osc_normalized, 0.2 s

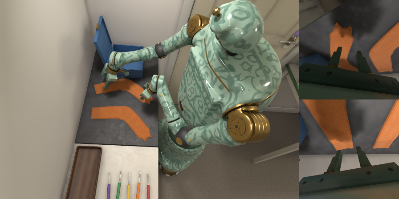R 532 -261 79, 42 6 -90, -12 99 0, 40. L 309 -148 74, 22 -25 -94, 76 65 1, 40. Base. Camera 466 390 1007, -17 -47 -87, -98 19 8

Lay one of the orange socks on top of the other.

[0.000, 0.000, 0.000, 0.000, 0.000, 0.000, 0.27, 0.000, 0.000, 0.000, 0.000, 0.000, 0.000, 0.27, 0.000, 0.000, 0.000]
